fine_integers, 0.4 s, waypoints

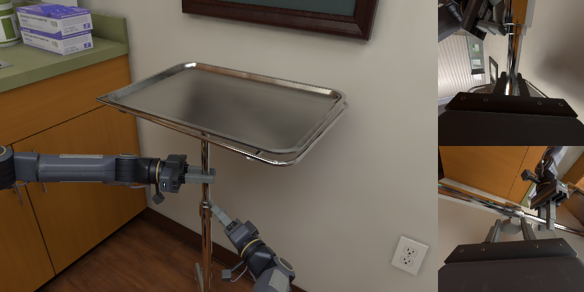R 685 -56 620, 30 94 14, -46 1 89, 41. L 690 -26 731, 46 -89 0, 89 46 0, 21. Camera 87 -476 1269, 70 49 -51, 58 -82 0
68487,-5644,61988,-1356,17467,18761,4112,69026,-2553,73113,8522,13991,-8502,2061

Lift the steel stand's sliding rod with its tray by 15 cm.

68511,-5708,62240,-1406,17263,18889,3115,68970,-2570,75940,8526,13968,-8486,42
